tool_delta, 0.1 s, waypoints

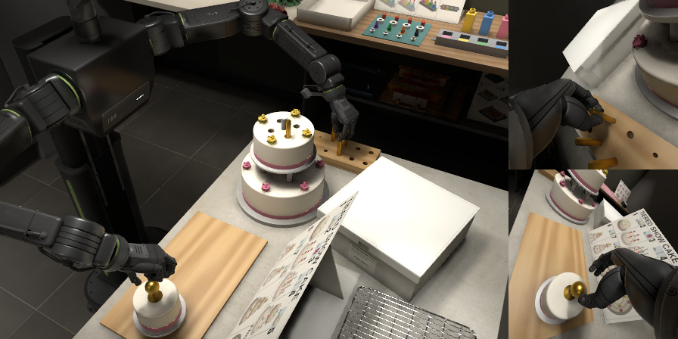R -224 754 522, 0 100 0, 92 1 40, 44, tips 13 11 104, 20 67 105, 5 68 105, -8 34 56, -18 32 50. L 235 811 1040, 0 100 0, -62 0 79, 5, tips 13 -29 104, 20 -46 105, 5 -47 105, -8 -34 51, -17 -33 46. Base. Camera 1811, -2 67 74, 100 2 0

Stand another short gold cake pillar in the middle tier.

R500499500499500502500t500500500m500500500r500500500l500501499 L505501437500500500495t501492498i499504499m500504498r500500500l500500498 B500500500
